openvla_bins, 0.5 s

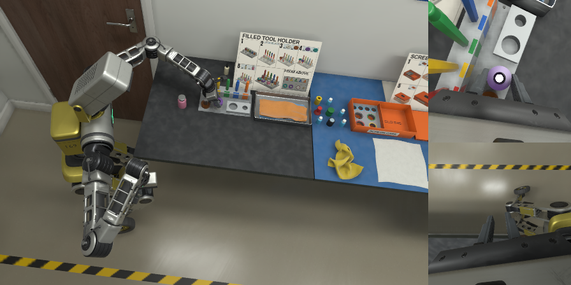R -274 191 1262, -6 49 87, -99 8 -12, 25. L 22 -216 1661, 36 44 82, 6 87 -49, 48. Base. Camera 1387, 6 -49 -87

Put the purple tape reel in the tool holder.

128 128 128 128 128 128 57 128 132 136 128 128 128 87 128 128 128
